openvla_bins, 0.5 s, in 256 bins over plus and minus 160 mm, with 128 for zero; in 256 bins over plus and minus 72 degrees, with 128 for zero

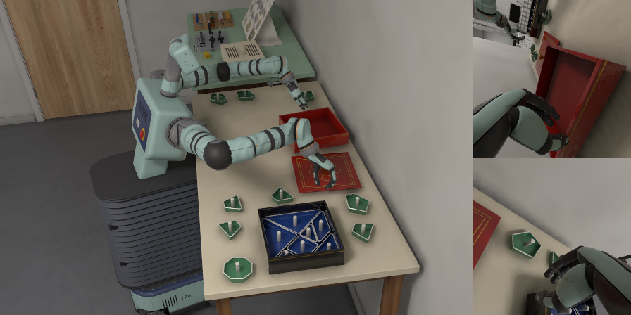R 287 87 1619, -1 89 45, 86 24 -45, 22, tips 13 22 105, 18 56 105, 3 57 105. L 283 -225 2091, 54 62 57, -22 -55 81, 22, tips 13 -22 104, 18 -56 105, 3 -57 106. Base. Camera 1924, -7 -82 -57

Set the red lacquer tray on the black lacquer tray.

138 89 182 115 81 98 69 128 128 128 128 128 128 128 128 128 132 130 127 128 129 128 70 128 128 128 128 128 128 128 128 128 128 128 128
